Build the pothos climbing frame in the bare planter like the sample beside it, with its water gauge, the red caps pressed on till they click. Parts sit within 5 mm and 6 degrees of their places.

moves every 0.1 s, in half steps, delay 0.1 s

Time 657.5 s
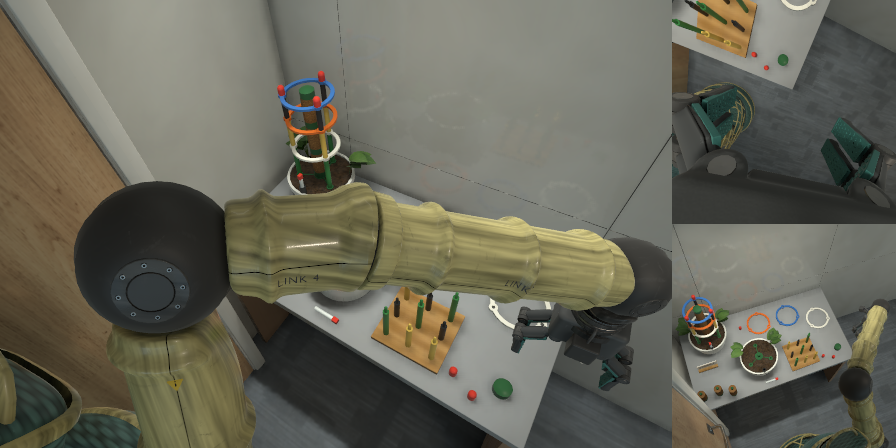C550 R571663312499600500587501451112e460561296

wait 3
Re503494501
hold
Re504488505
Re504486505
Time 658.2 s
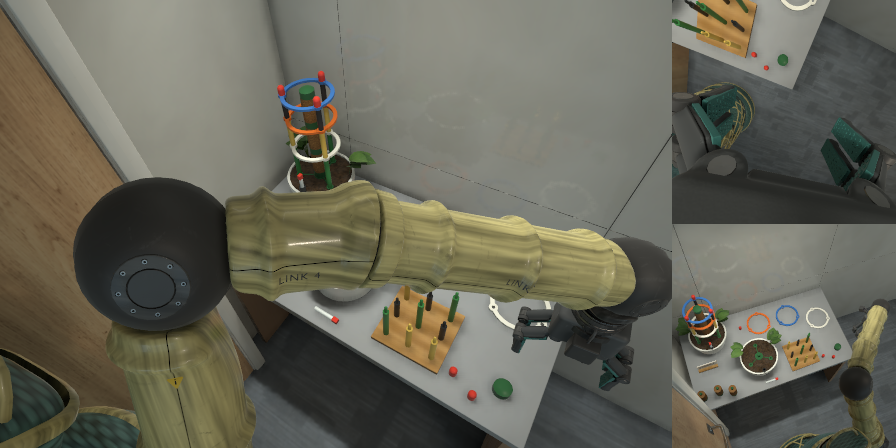C550 R571663312499600500587501451112e461560296

R498500501e506482504
Re507482506
Re509480505
Re510478506
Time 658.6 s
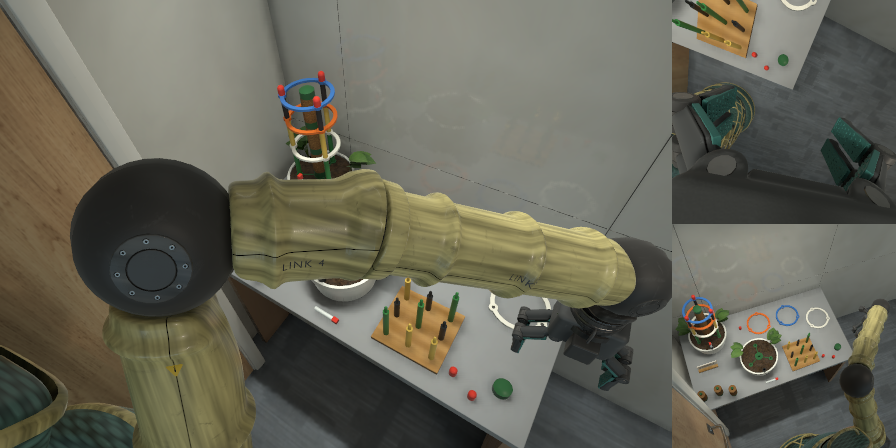C550 R571663312499600500587501451112e462556297

Re510476506
R500502500e512474507
Re514474507
Re514470507
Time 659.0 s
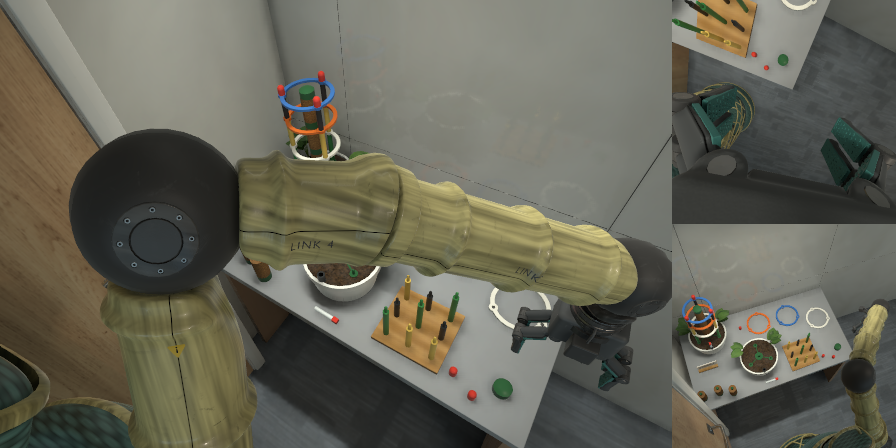C550 R571664312499600500587501451112e465550299

Re515470508
Re516468510
Re518468509
Re519468507
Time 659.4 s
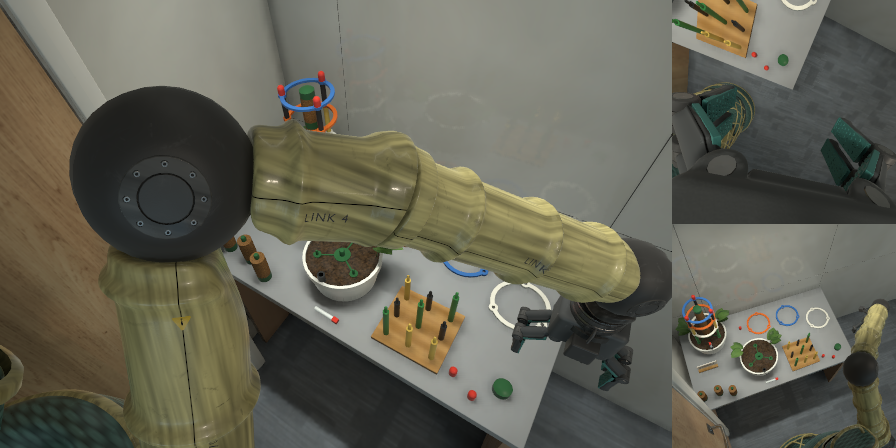C550 R571664312499600500587501451112e469543301

Re519468507
Re520468508
Re522468509
Re522468509
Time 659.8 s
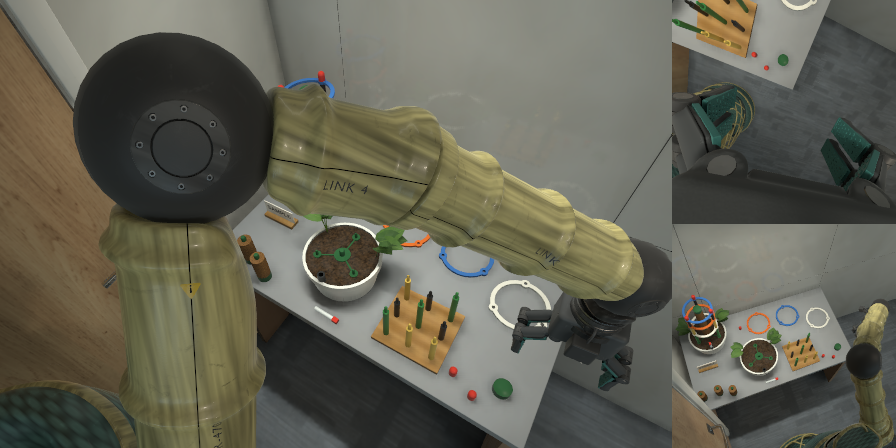C550 R571664312499600500587501451112e473536302

Re523468507
R500500500e523468507
Re524470509
Re524470509
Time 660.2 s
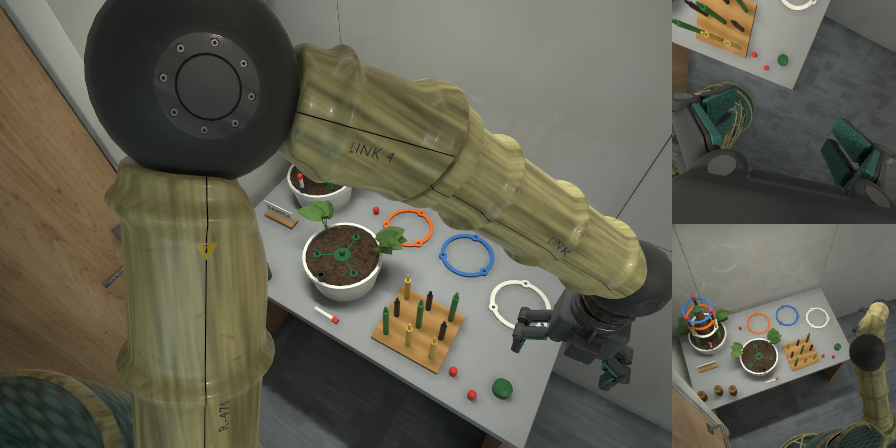C550 R571664312499600500587501451112e479529304

Re524470509
R500498500e526470508
Re527470505
Re525470506
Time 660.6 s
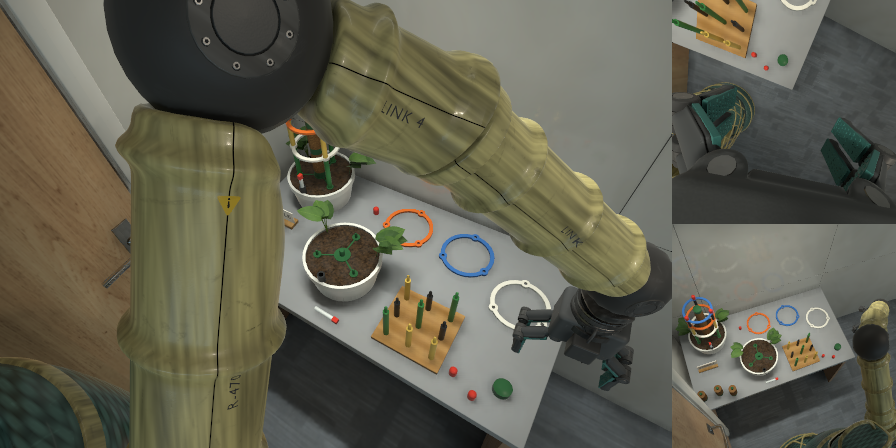C550 R571664312499600500587501451112e484523306

Re526472508
Re528472507
Re528472507
Re528472507
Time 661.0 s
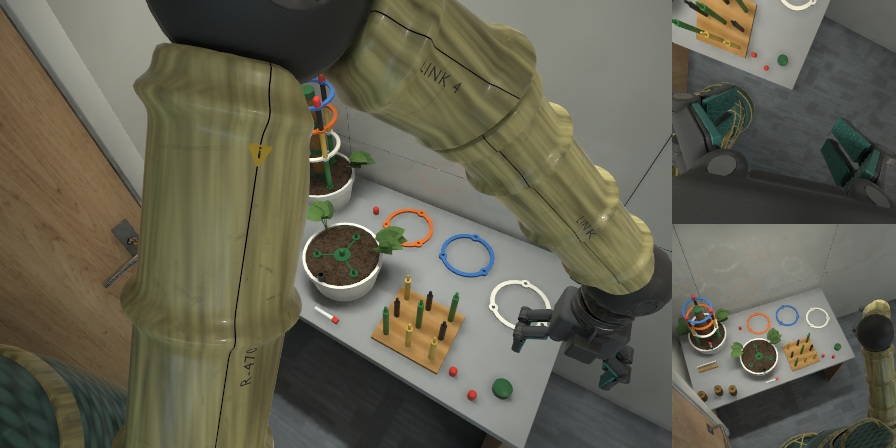C550 R571664311499600500587501451112e490516308

Re529474506
Re529474506
Re529474506
Re529476504
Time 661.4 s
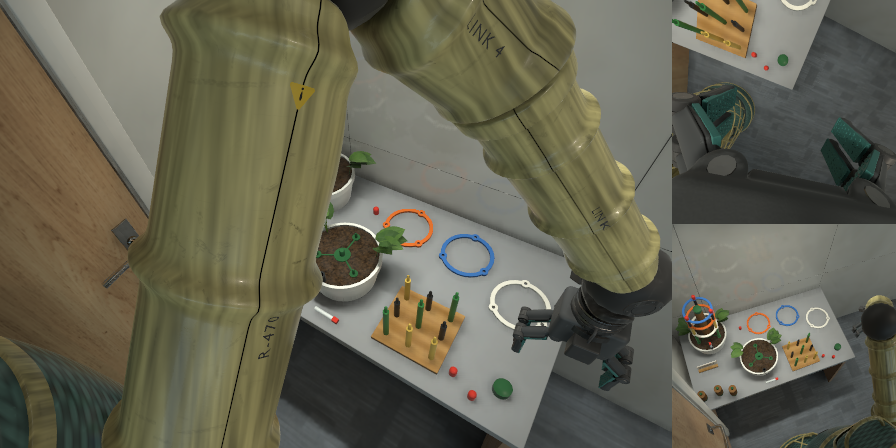C550 R571664311499600500587501451112e497511309

Re526478503
R500498500e521482503
Re519484502
Re518486500
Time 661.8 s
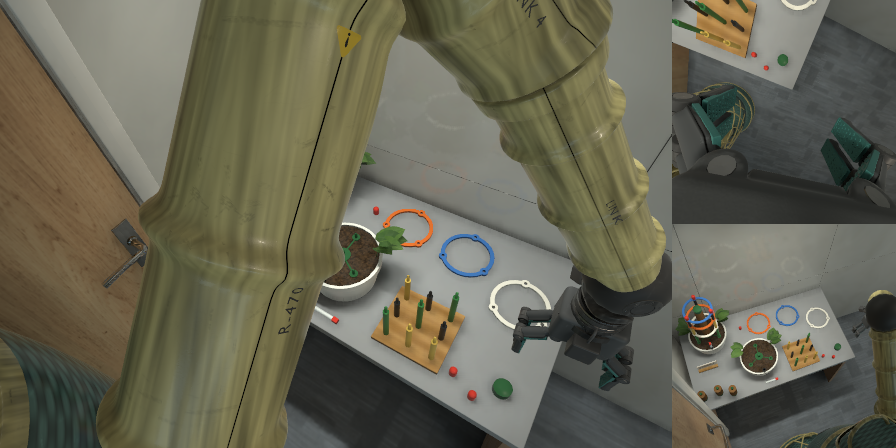C550 R571663311499600500587501451112e502507310

Re516488501
hold
Re510492502
hold
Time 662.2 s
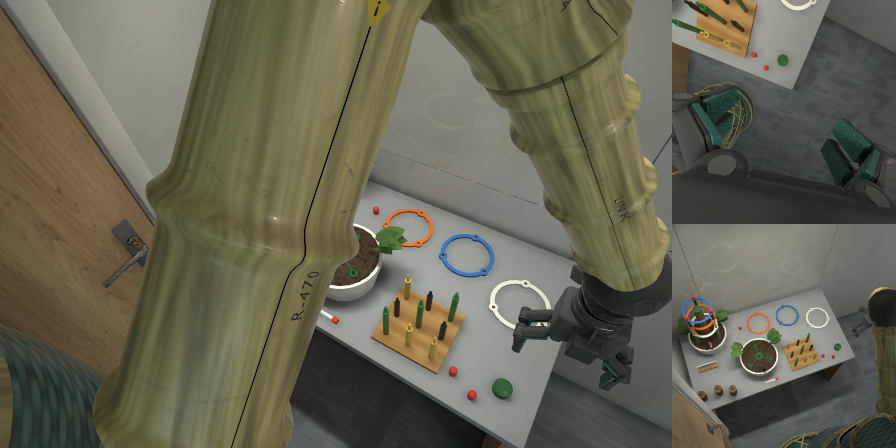C550 R571664311499600500587501451112e505505311

Re509492500
R498498501
hold
hold
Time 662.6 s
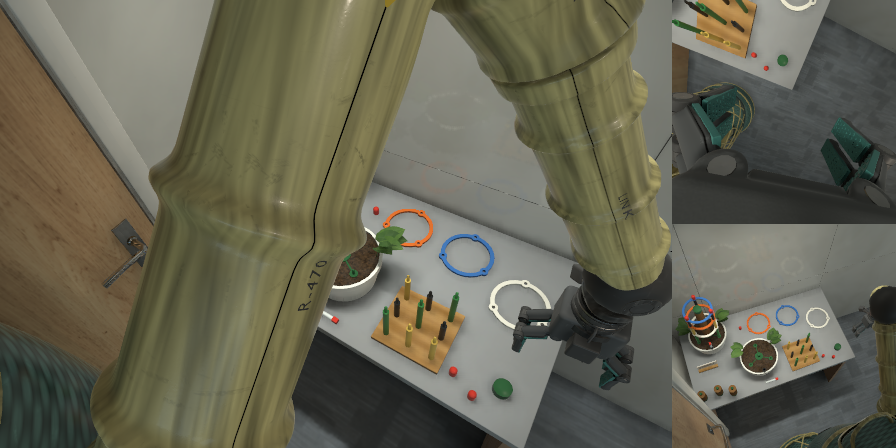C550 R571663312499600500587501451112e506504311

R500498500
hold
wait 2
Re509492487
Re524486466
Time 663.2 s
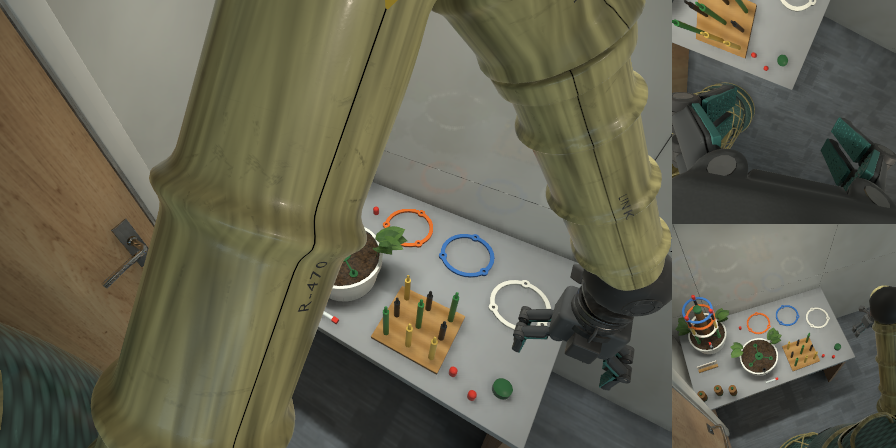C550 R571663312499600500587501451112e507503310

Re530482457
Re531484454
Re531486454
Re530488455
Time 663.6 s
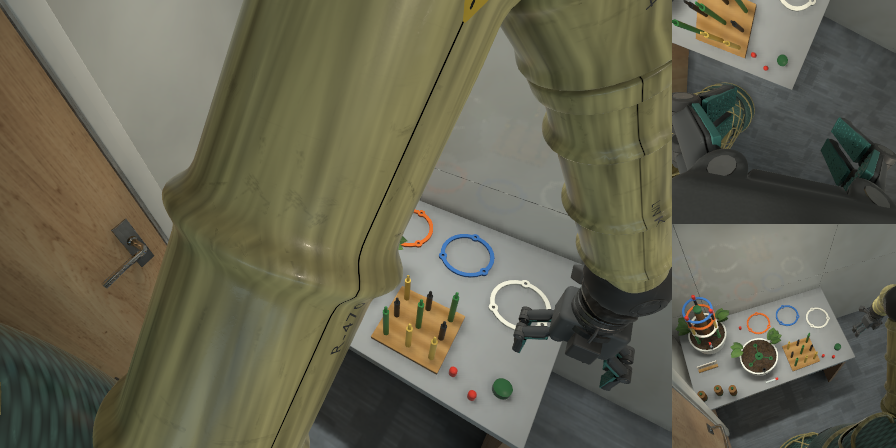C550 R571663312499600500587501451112e514500300

Re526492461
hold
hold
hold
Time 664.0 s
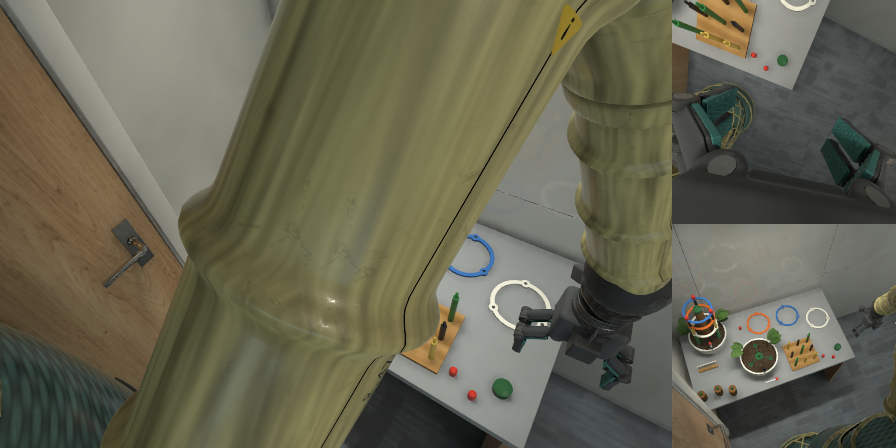C550 R571663312499600500587501451112e517499295

Re504500494
Re514496478
R499500498e523494465
Re528496460
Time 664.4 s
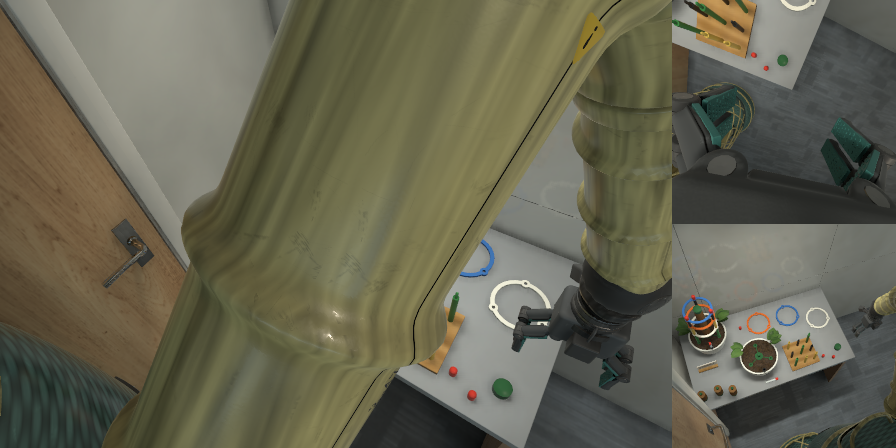C550 R571663312499600500587501451112e520498291

Re527496458
Re527498458
Re526500461
Re526500461
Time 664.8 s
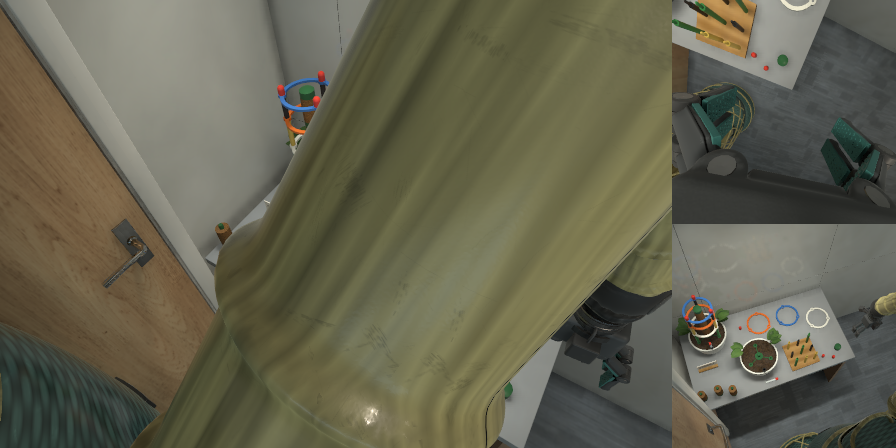C550 R571663312499600500587500451112e526498282

Re526502461
Re528502460
Re527504458
R498500501e527506458
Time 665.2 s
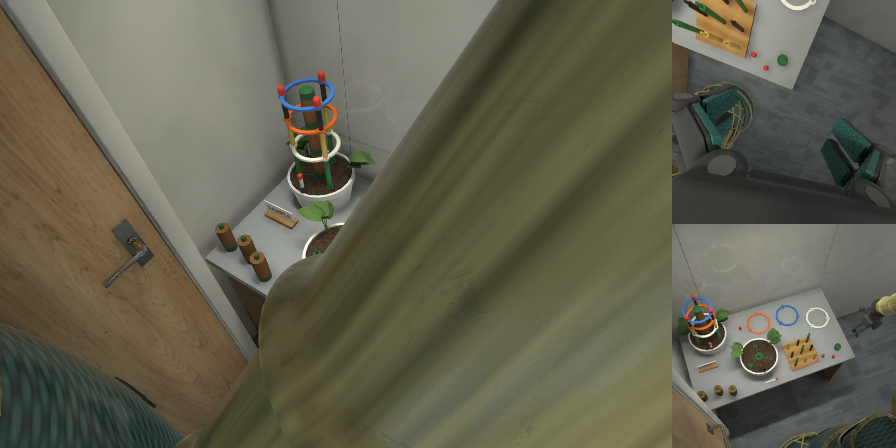C550 R571663312499600500587501451112e531498273

Re529508458
Re530508455
Re530510455
Re529512453
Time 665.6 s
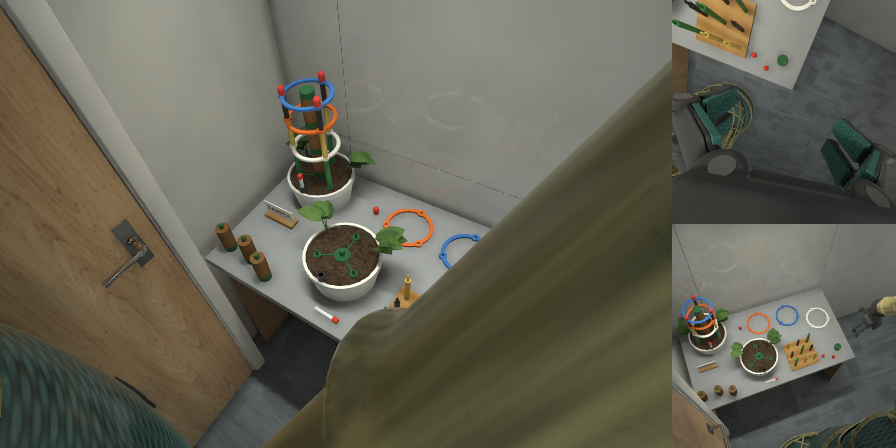C550 R571663312499600500587500451112e538500264

Re532514451
Re533518449
Re534522446
Re537526443
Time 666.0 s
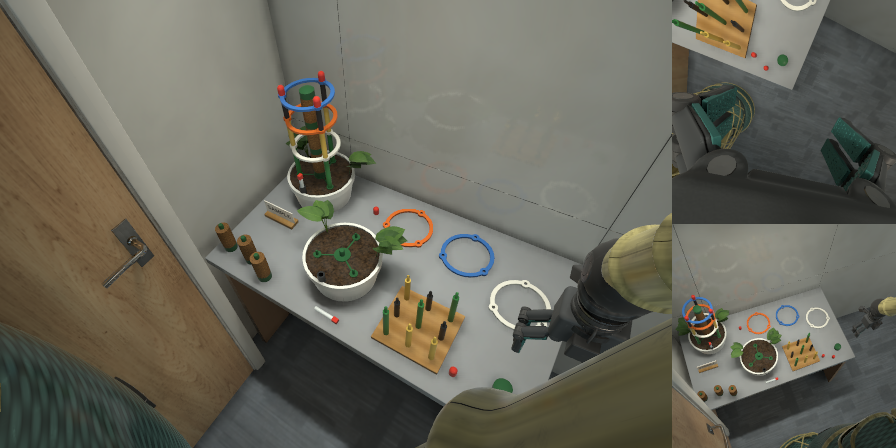C550 R571663312499600500587500451112e545504252

Re538530440
Re540534439
R497502499e541540436
Re542546434
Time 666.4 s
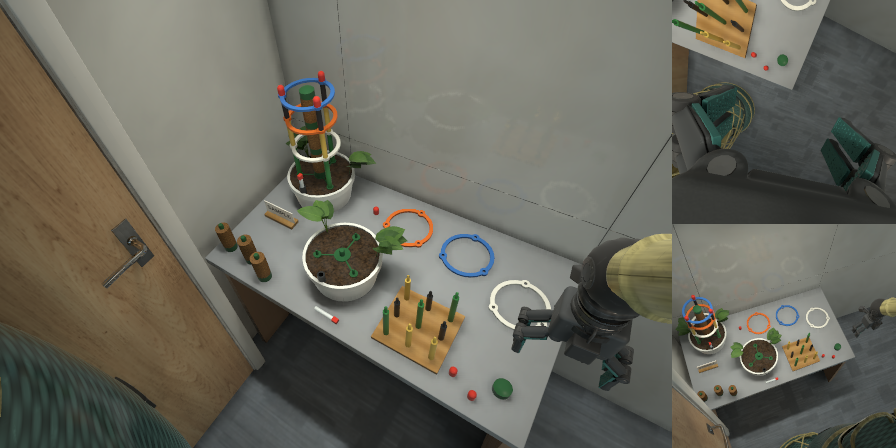C550 R571663312499600500587500451112e553511239

Re543554431
Re543558431
Re541564432
Re541572432
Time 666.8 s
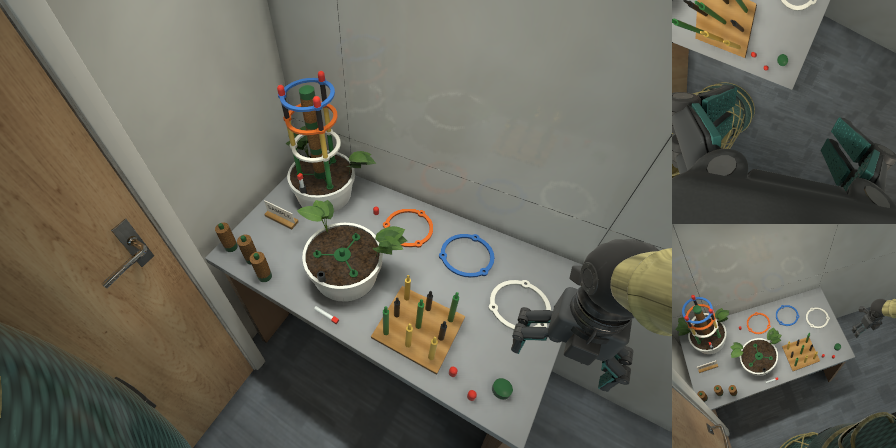C550 R571663311500600500587500451112e563524223

Re540580435
R498500501e537582438
Re533586440
Re520560464
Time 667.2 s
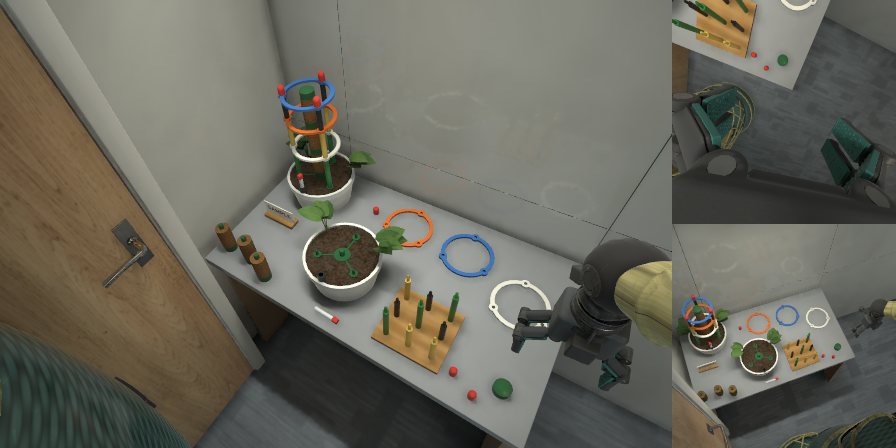C550 R571663312500600500587500451112e571542209

hold
hold
hold
hold
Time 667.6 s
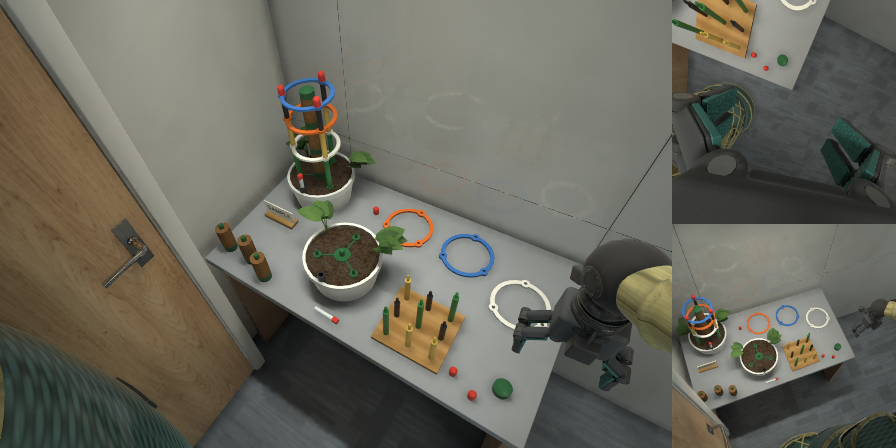C550 R571663312500600500587500451112e572545208

hold
Re507522488
Re515548475
Re517562470
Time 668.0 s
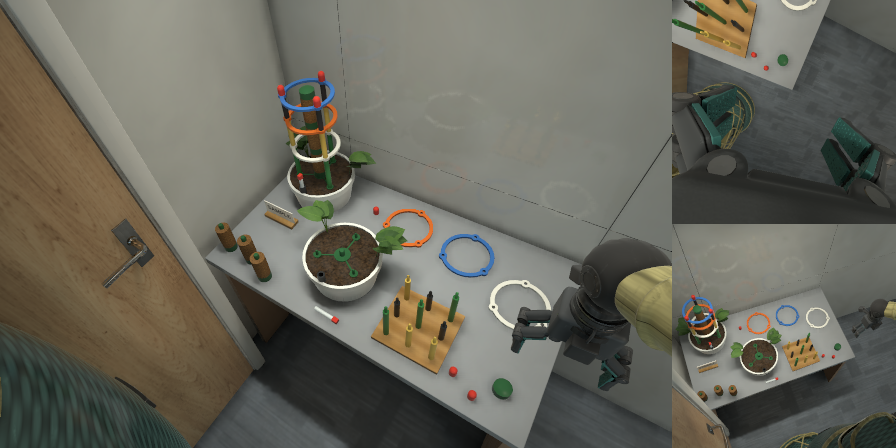C550 R571663312499600500587500451112e573549205

R498500501e515560471
Re512556474
Re511556477
Re510556480
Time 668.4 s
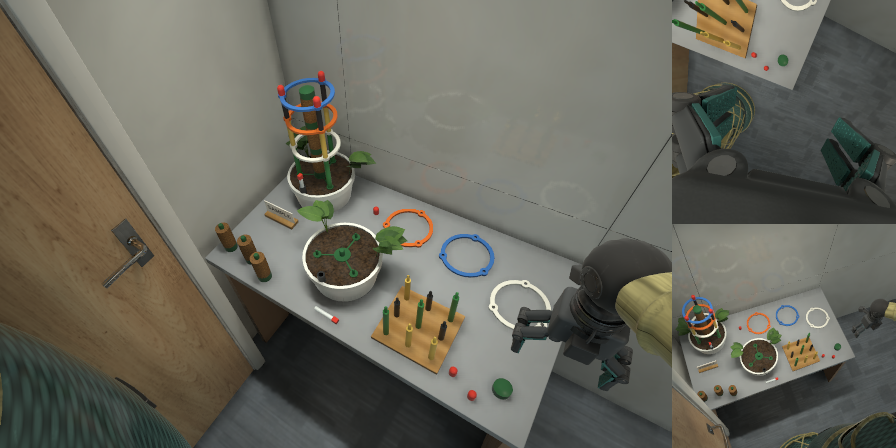C550 R571663312500600500587500451112e576563199

R498500501e508550485
Re507544486
Re506544488
Re505542487
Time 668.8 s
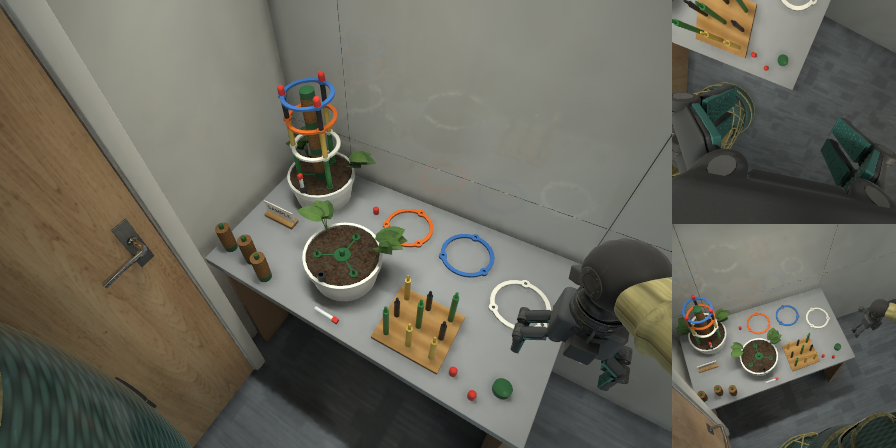C550 R571663312500600500587500451112e578573196

Re504538489
Re503532492
Re502526495
Re502526495
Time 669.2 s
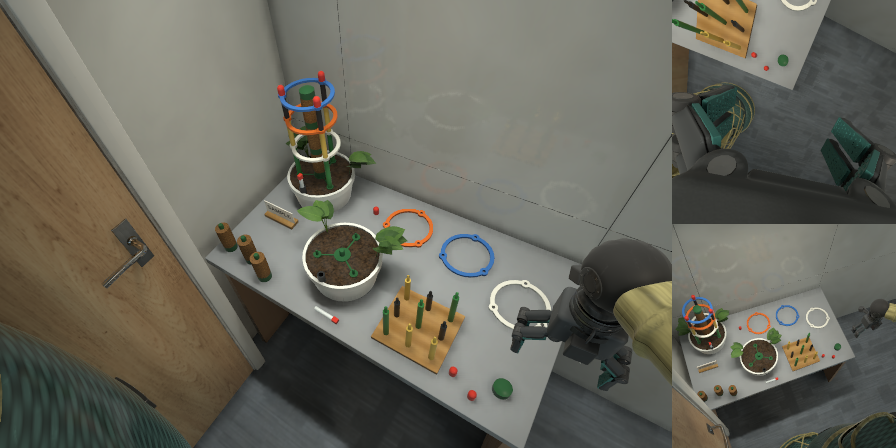C550 R571663311500600500587500451112e578580194

Re502526495
Re501522497
Re501522497
Re501520497
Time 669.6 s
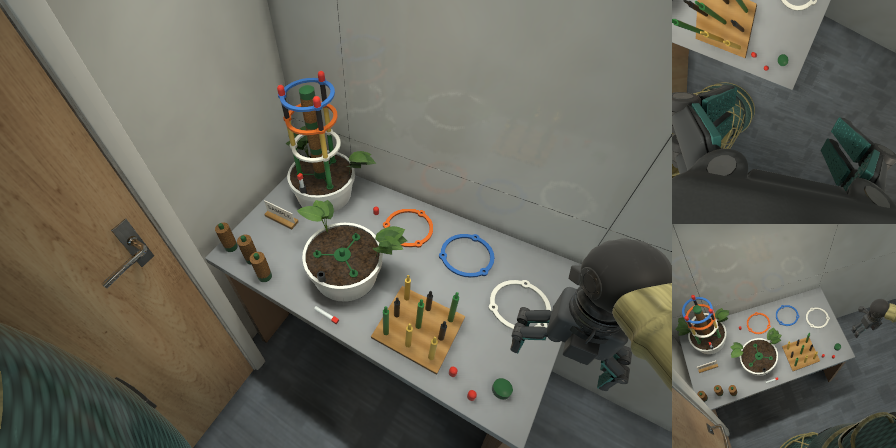C550 R571663312500600500587500451112e579586193

Re501518497
hold
Re500514496
Re501520497
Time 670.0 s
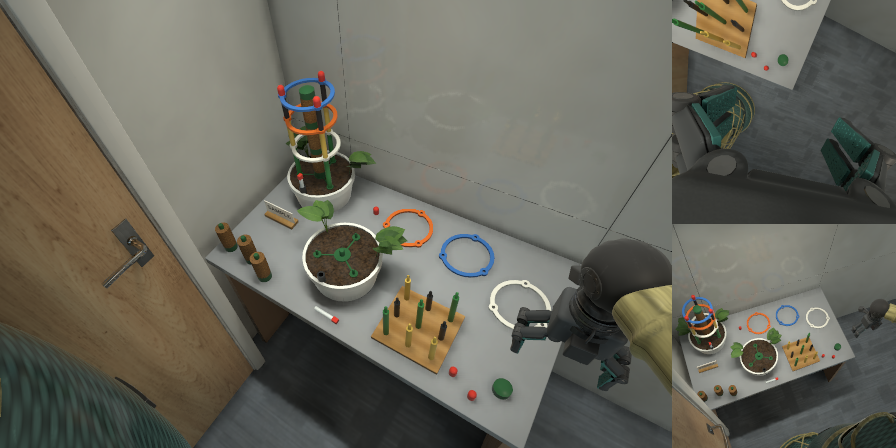C550 R571663312500600500587500451112e579589193

hold
R498500501e501510502
Re501514502
hold
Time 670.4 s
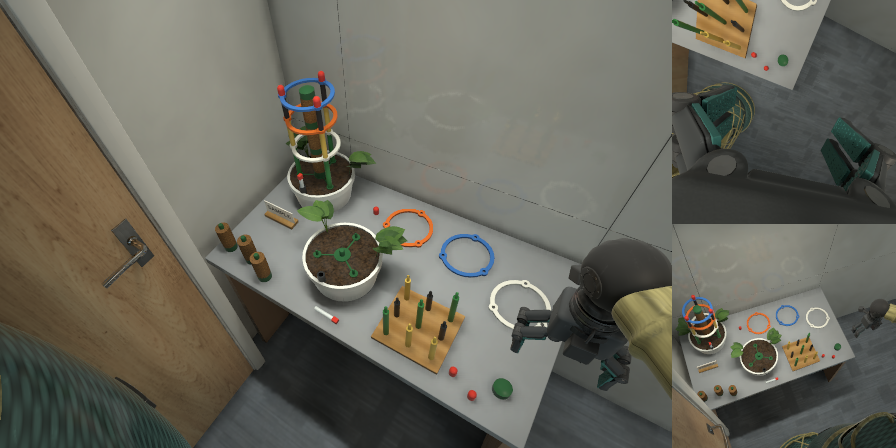C550 R571663312500600500587500451112e579592192

Re501510497
hold
Re502512499
hold
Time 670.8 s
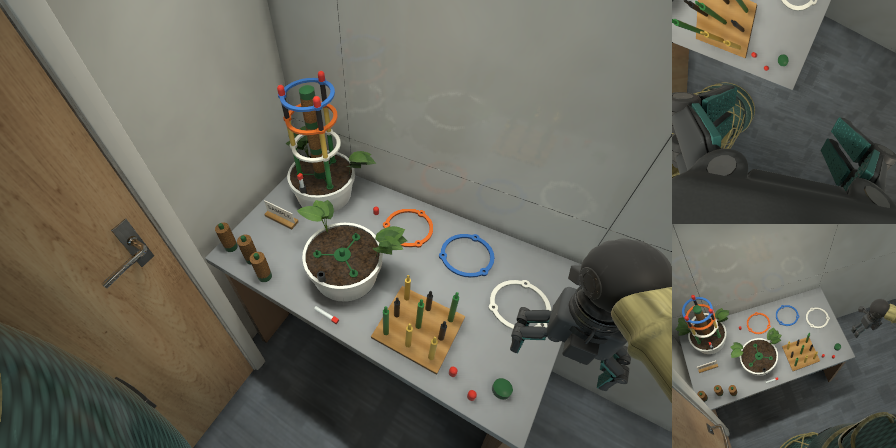C550 R571663312500600500587500451112e579594192

Re502512499
hold
hold
hold
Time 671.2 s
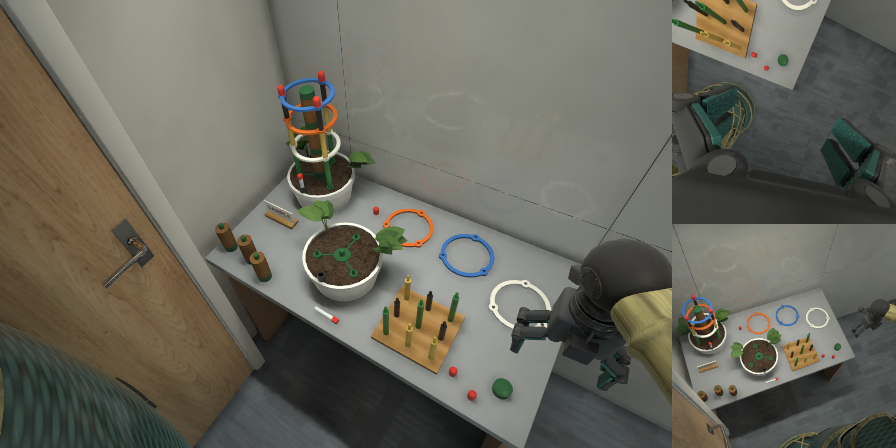C550 R571663311500600500587500451112e579596192

hold
hold
hold
R498500501
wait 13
R475516516500490500460
R449532533500480500460
R431544546499474498460
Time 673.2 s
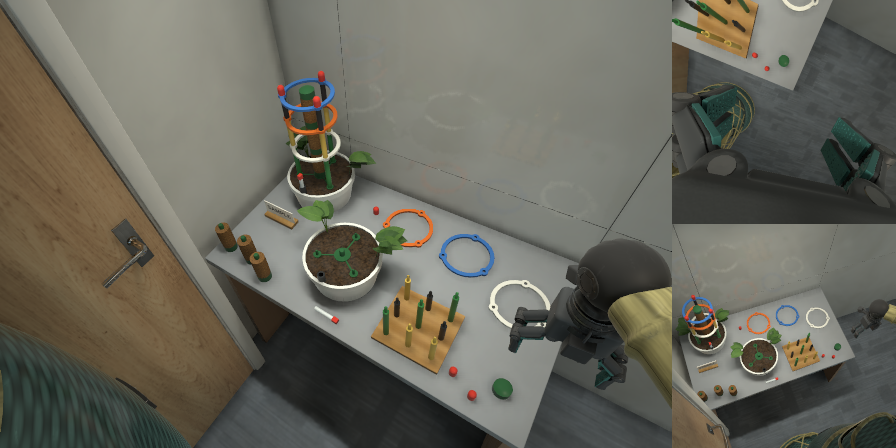C550 R568666314500600500590501455100e580595197

R423552552501470497460
R420554551501470497460
R420552551501470497466e518504584
R421554553501468497500e515510592
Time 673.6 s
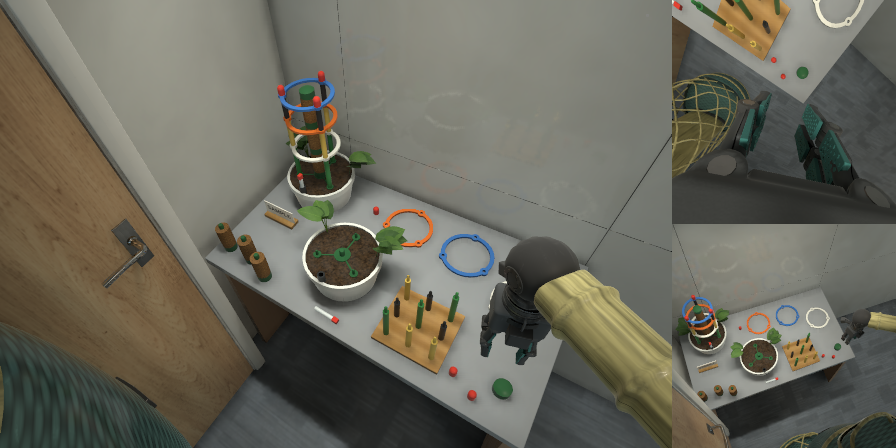C550 R551678325502600500597498476021e585594215

R422554555502468499500e512510594
R419554554502468499500e508508600
R420552551503470496500e502516603
R420552551503470496500
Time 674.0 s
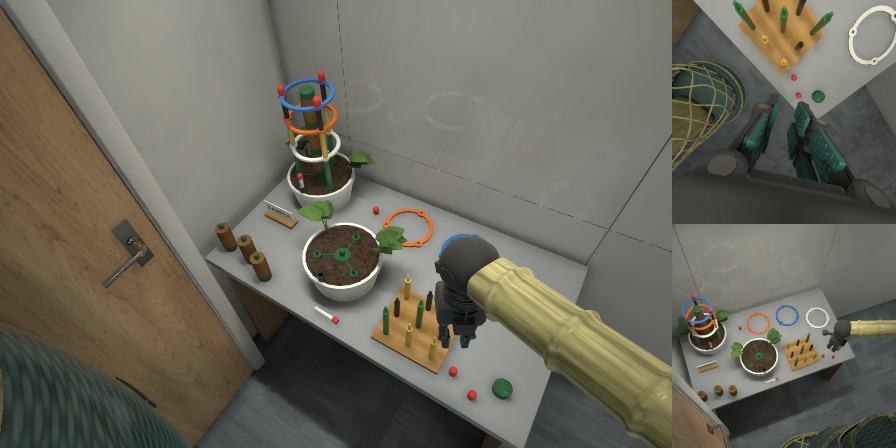C550 R534690337503600501600497501022e586597238

R419556554502468499500
R424552554502468499500e486522606
R421554553501468497500e482532606
R420554551501468497500
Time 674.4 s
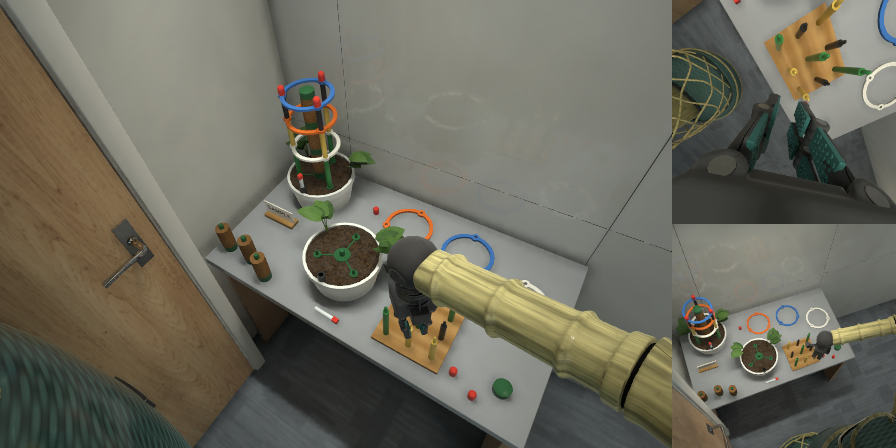C550 R516702348505600503597495525022e583602263

R421552553502470499500
R421552553502470499500e466532600
R422554550501470497500e461540596
R423554552503468496500e455536597
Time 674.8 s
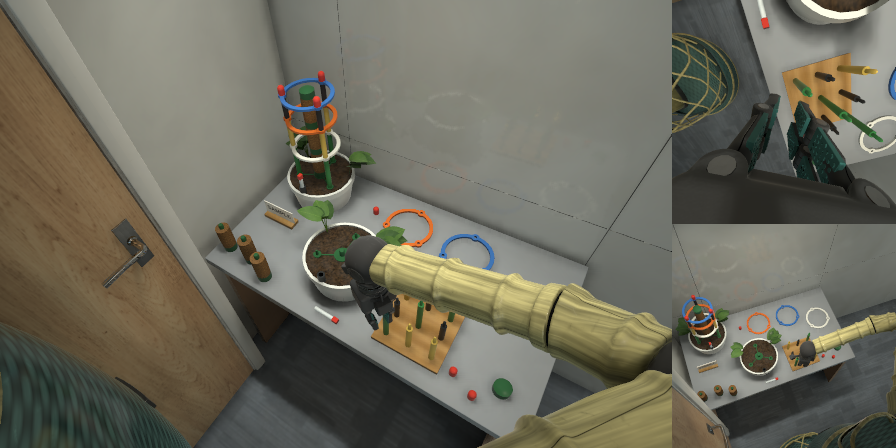C550 R498714360505600504588494547022e576609287

R423556552503468496500e450534595
R427560550501468497500e448536587
R433568545502470499500e447542576
R446574536502472499500e453544560
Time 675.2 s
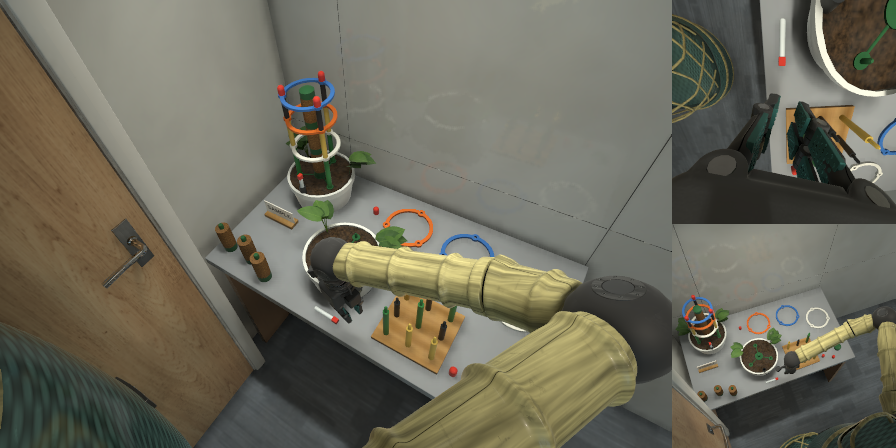C550 R481728371506600506574491567022e564618307

R465574523501476497500e461544543
R482562513502482499500e475534523
R495546503502490499500e488524508
R502524499e497514499
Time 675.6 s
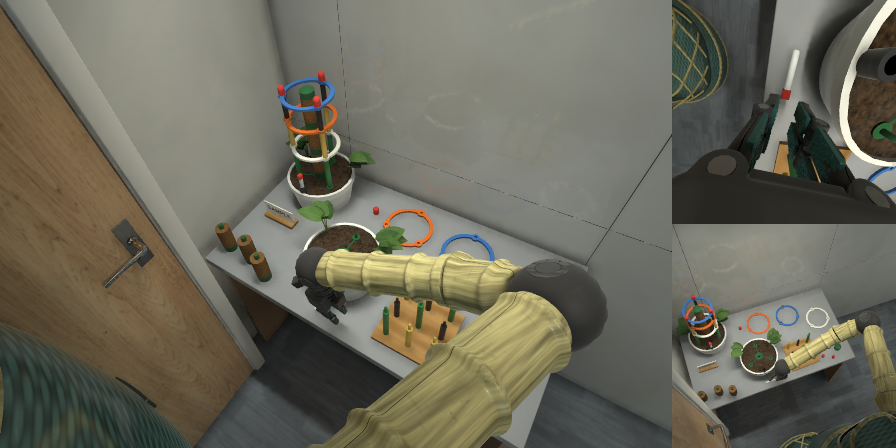C550 R474743376506600507562490578022e557625314

hold
hold
hold
R502520499500496500500
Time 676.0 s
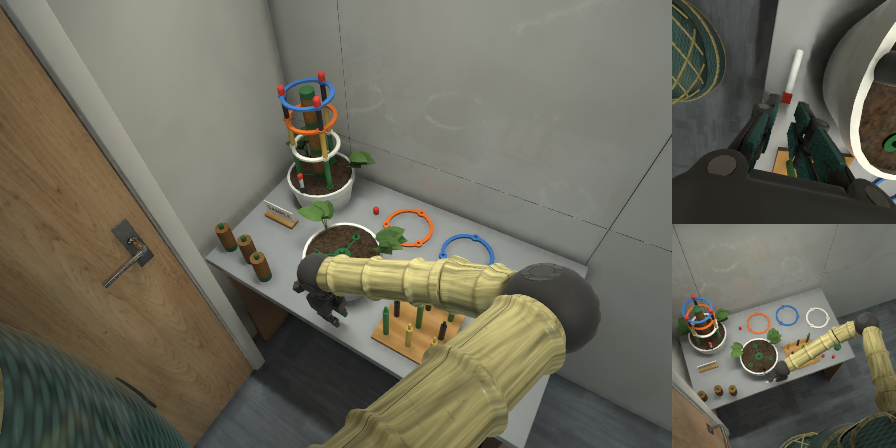C550 R475745376506599508561490578022e557626313

R504538500500494500500
R503546501e490526502
R504542503500498500500e491528500
R501534502e493524499
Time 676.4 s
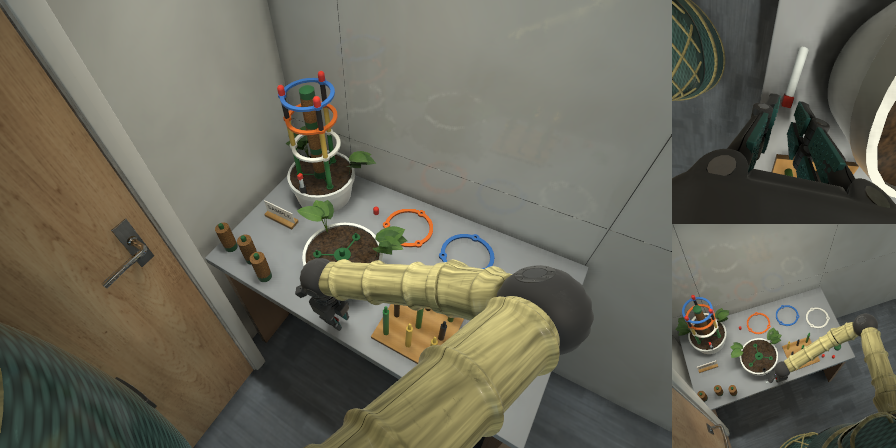C550 R475753376506600508559490580022e555631314

R501524502
R500514500
hold
hold
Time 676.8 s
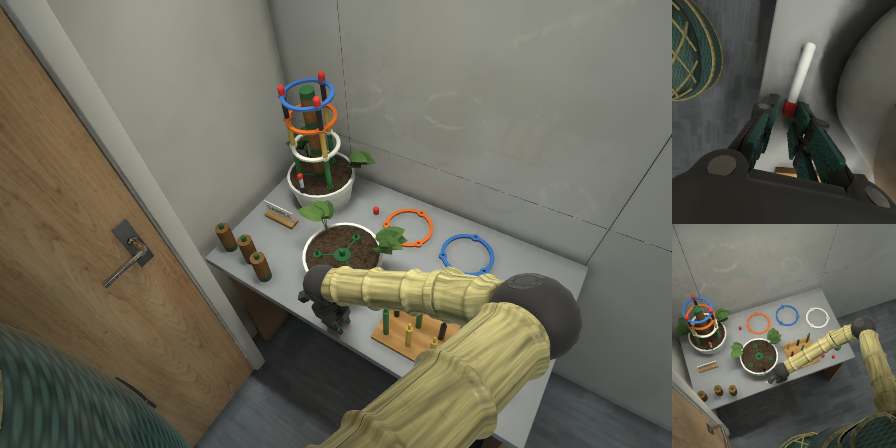C550 R476757376506600508559490580022e554633314

R500498500500500500486
hold
hold
hold
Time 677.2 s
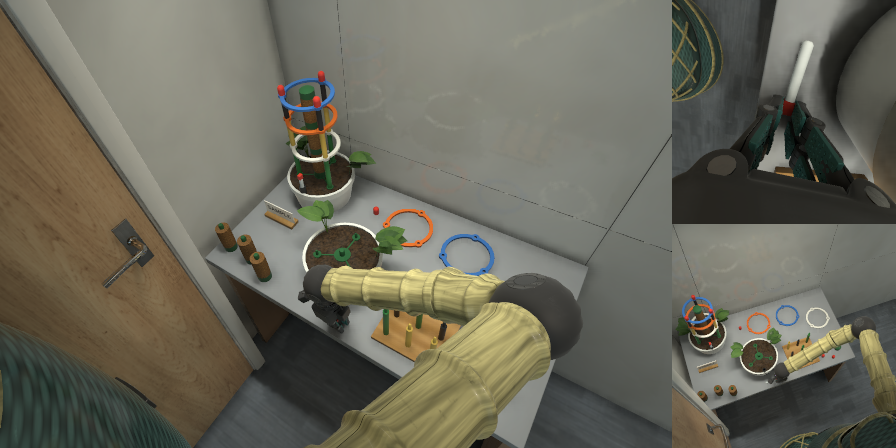C550 R476757376506600508559490580014e554633314

R500494500
R500468500
R500438500e515464495
R498414501498500501500e521450492
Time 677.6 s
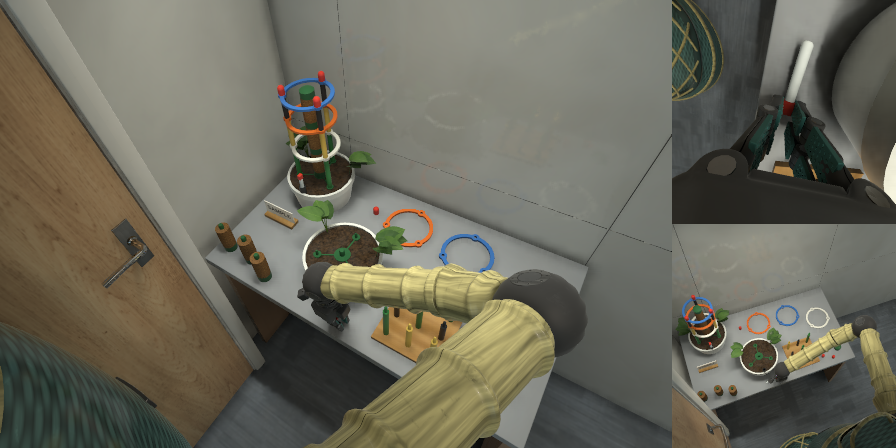C550 R476750377506599508559490580014e556629313

R499402498e523440492
R503396501496500502500e521434492
R506394504e523434487
R519400507e523434483
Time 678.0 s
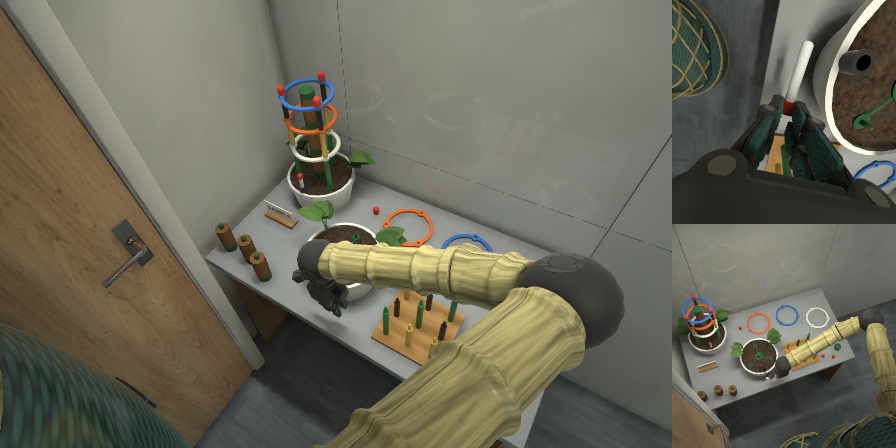C550 R476728377505600507559491581014e561615311

R536406511498500501500e524436475
R555420518496500502500e529446464
R573434523e528456460
R584450527498502501500e527462458
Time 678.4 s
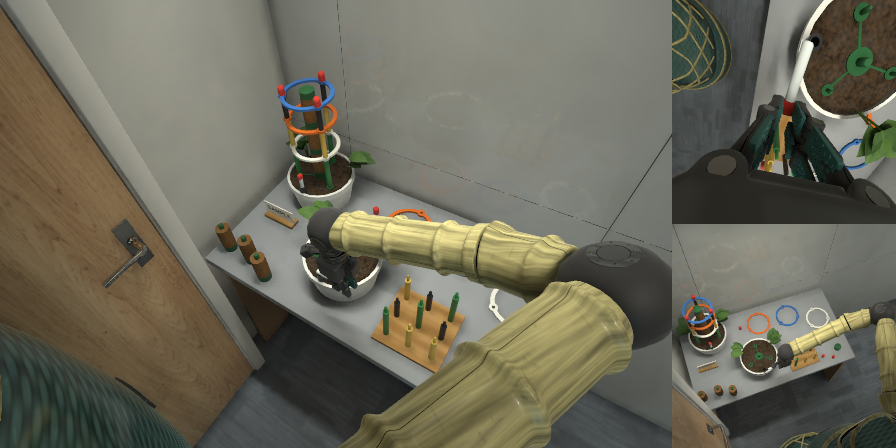C550 R488709380504600506559493581014e567603303

R592460530498500501500e523472460
R596472530498500501500e523482460
R597478531e519484465
R597480531498500501500e516488468
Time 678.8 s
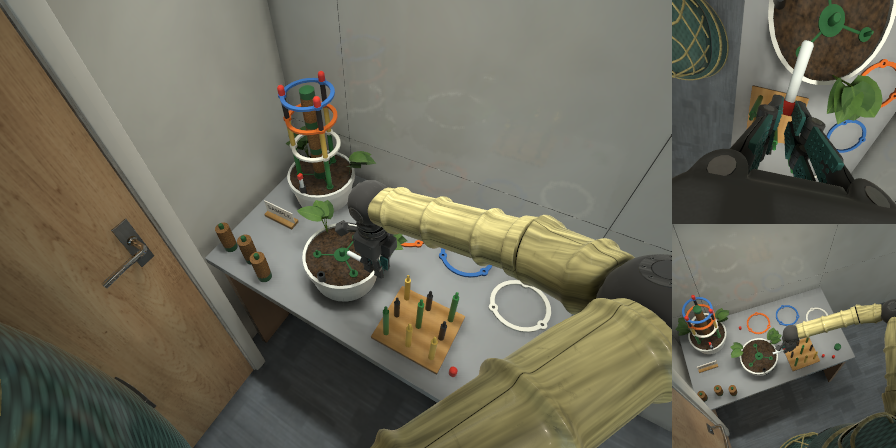C550 R509703387503600504559495581014e572598295

R599480531e511492477
R599484531e508494480
R599488531499500498500e507498486
R596500530498500501500e505510491
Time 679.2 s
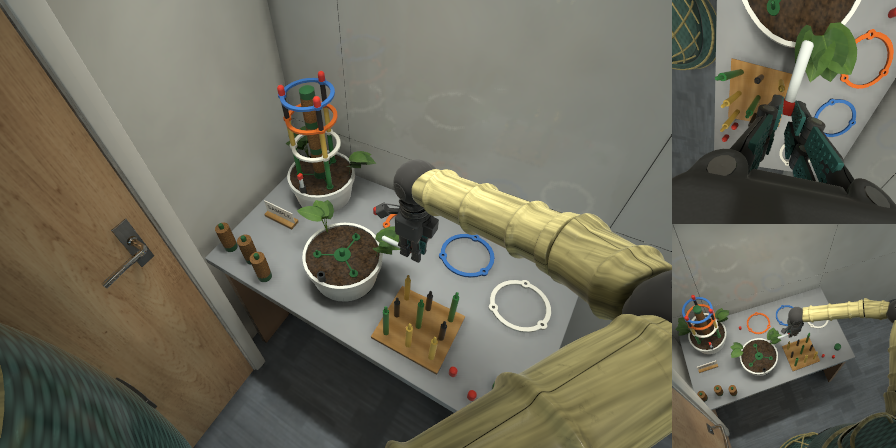C550 R532699394502600503559497581014e575597290

R594514531e502512499
R577546523
R560566518499500498500e492536515
R536584511e490548520
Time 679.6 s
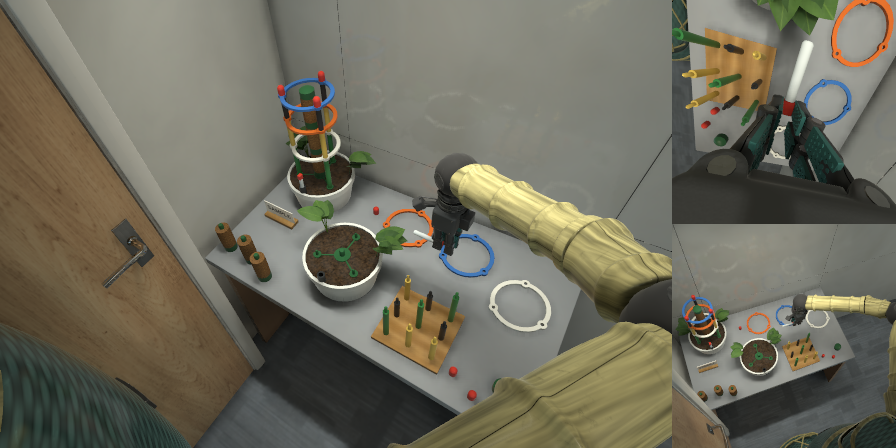C550 R550707399501600501559498581014e574602291

R516600506500500500500e487556519
R503608501e484560523
R498604501500500500500e481556525
R494610496498500501500e479562521
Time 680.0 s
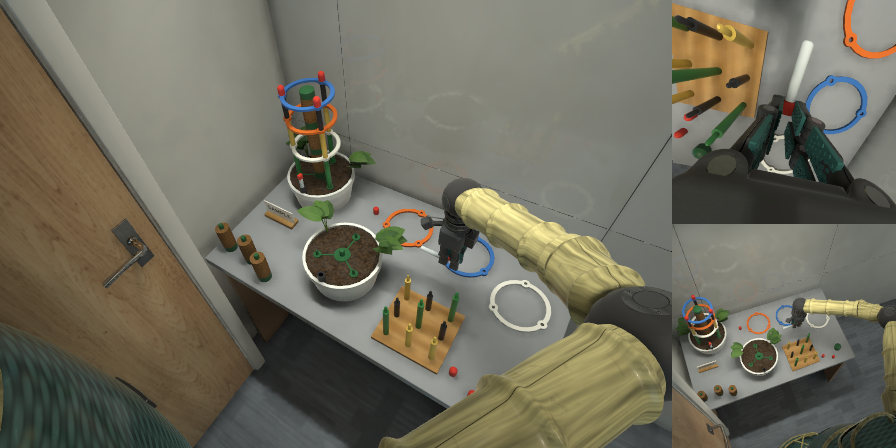C550 R552730400500600500559500581014e571614296

R495606498e476562525
R496598500e476558520
R496586500500500500500e476554520
R496566500e480542518
